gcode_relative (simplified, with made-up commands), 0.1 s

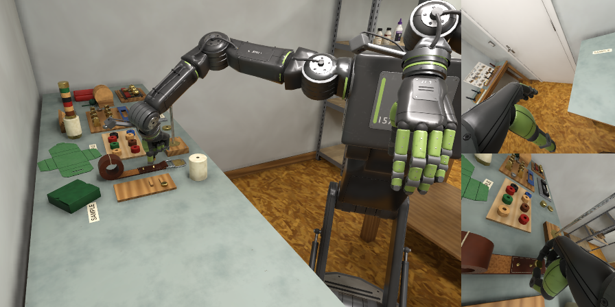R 124 -706 892, -1 1 -100, -95 -32 1, 5, tips 18 32 106, 19 61 108, 6 44 65, -10 41 58, -21 40 53. L 421 -66 1150, 0 0 -100, -100 0 0, 96, tips 15 12 123, 21 -106 124, 4 -106 125, -13 -107 122, -28 -104 102. Base. Camera 941 -174 1400, -85 -28 -45, -32 95 1

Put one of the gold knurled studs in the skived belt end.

T1 G91 G1 X-1.0 Y-0.7 Z-3.8 A-0.2 B-0.1 C-0.2 S0.0
T1 M100 (ring) -0.4 0.8 -1.0
T1 M100 (little) -0.3 0.8 -1.0
